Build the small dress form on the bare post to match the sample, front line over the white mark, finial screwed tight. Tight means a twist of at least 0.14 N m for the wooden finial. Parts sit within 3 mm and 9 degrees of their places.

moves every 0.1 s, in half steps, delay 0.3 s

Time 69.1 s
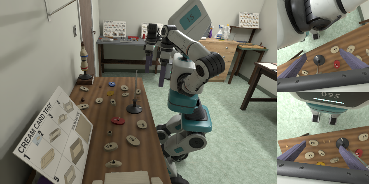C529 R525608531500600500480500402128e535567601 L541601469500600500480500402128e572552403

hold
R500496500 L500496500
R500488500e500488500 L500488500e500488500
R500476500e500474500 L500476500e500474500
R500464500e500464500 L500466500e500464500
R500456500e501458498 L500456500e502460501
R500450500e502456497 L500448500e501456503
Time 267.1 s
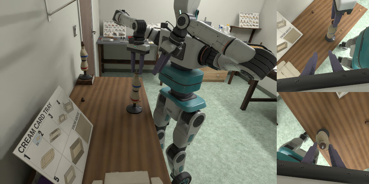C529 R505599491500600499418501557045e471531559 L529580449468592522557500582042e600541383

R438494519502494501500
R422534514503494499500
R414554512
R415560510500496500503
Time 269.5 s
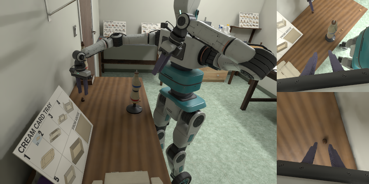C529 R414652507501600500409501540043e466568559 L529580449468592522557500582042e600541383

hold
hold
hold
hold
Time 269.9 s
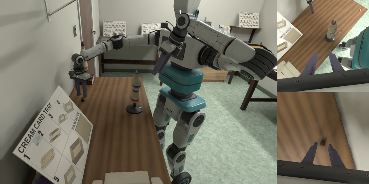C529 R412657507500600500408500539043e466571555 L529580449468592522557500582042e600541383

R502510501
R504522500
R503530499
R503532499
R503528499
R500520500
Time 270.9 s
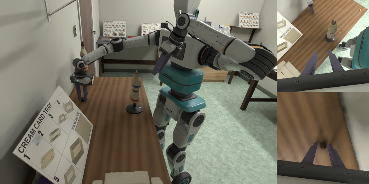C529 R412665507500600500408500539043e467575553 L529580449468592522557500582042e600541383

R500500500500500500460
R500500500500500500460
R500500500500500500460
hold
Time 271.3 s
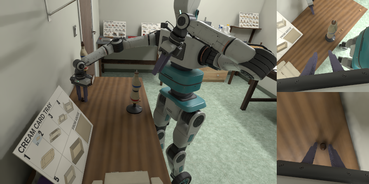C529 R412667507500600500408500539043e467576553 L529580449468592522557500582042e600541383

R500500500500500500463
hold
hold
hold
R502472501 L500510500502512504468
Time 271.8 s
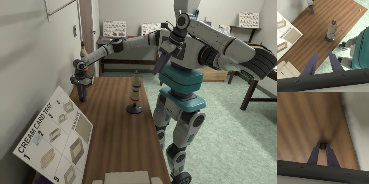C529 R412667507500600500408500539024e467576553 L529580449468592522557500582042e600541383

R507444500500502500500 L498526499503524506500
R525426501500504500500e490448548 L496554495505532508500
R546424501499506497500e492444556 L493580491508536507500
R563428503499506497500 L493596489507532504500
R578434502 L493600489504528505500
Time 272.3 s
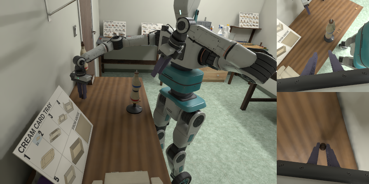C529 R413661507499600500408499539024e466572556 L528583449468591526564500577042e602544382

R587440503501504498500 L493600489502524504500e510538499
R589444504 L494600487501522503500e503532499
R589448504502504497500 L494602487499520502500e496532500
R590448502500506496500 L494602487498518499500
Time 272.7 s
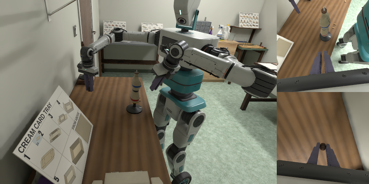C529 R428643507499600500410499543024e466561570 L527605446473588539582499557010e607556380

R591446500 L494602487498518499500
R590446502501504498500 L492602490497518501500
R590446502501504498500 L487600499499522502500
R590448502501504498500 L478594510500524500500
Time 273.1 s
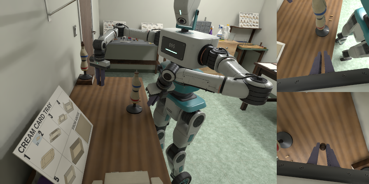C529 R445633508499600500411499546024e468554579 L525625444479588542589500545010e606563380

R590448502501504498500 L464580534503528502500
R590446502501504498500e504468498 L453560556510532503500e412538520
R591446500499504497500e505464491 L447530573512532503500
R590448502502504497500 L444506583514530504500
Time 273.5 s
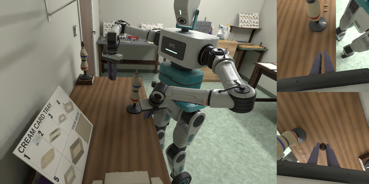C529 R467620508499600500413499548024e469550583 L521649445488588546596499527010e597572381

R590448502502504497500 L447494590515530502500
R588448501501504498500 L450490589515530502500
R588446501501504498500 L458492582513528501500
R587446498499504497500 L471498573514528499500
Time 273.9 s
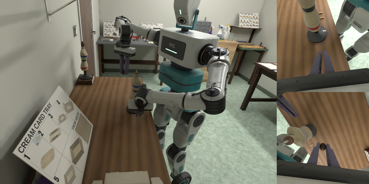C529 R486608508499600500414499551024e470542582 L510655462499582557600499503010e577580388

R581450497499504497500e512452468 L484506555512524500500
R570458492501504498500e514452464 L494510538507518500500
R550466486501504498500 L499506521503510499500
R529476482499506497500
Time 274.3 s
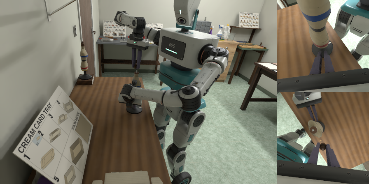C529 R505597508499600500416499554024e471534576 L502654479513576564598499480010e560586400

R513488489499504497500
R505496496
hold
hold
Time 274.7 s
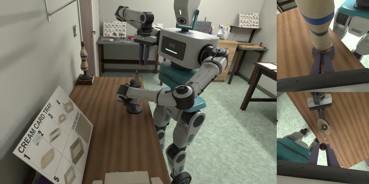C529 R514590505500600500418500557024e474526569 L502655483518574565596499474010e555589405

R490500485 L501508498
R481500470 L501518498
R472502458 L501522498
R468504451 L500522500
R470508452 L500520500
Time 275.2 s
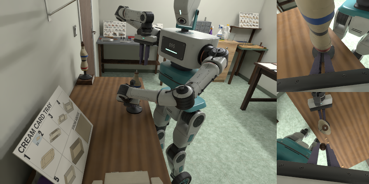C529 R514590505500600500418500557024e474525568 L502655483518574565597500474010e555589405

R475508460 L500518500
R483508474 L500512500
R492510486 L500510500
R496514495 L500508500499500502500
